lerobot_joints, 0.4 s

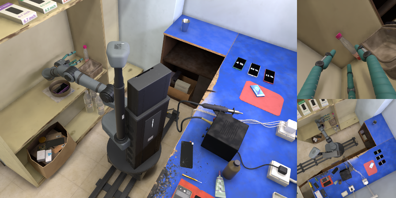R joints -23 -2 71 50 -117 112 -94, 753 -5 659, 32 -94 -13, -95 -32 -1, 76. Torso joints 350. Base. Camera -676 608 1835, 46 -49 -74, -67 -74 7
{"j1.pos": -22.7, "j2.pos": -2.4, "j3.pos": 71.0, "j4.pos": 50.2, "j5.pos": -116.9, "j6.pos": 111.6, "j7.pos": -94.1, "grip.pos": 59, "t1.pos": 349.7, "forward.pos": 0.0, "left.pos": 0.0, "turn_left.pos": 0.0}

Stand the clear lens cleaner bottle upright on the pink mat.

{"j1.pos": -18.9, "j2.pos": -1.6, "j3.pos": 72.0, "j4.pos": 51.2, "j5.pos": -115.7, "j6.pos": 106.3, "j7.pos": -90.1, "grip.pos": 59, "t1.pos": 349.7, "forward.pos": -0.1, "left.pos": -0.2, "turn_left.pos": 0.0}
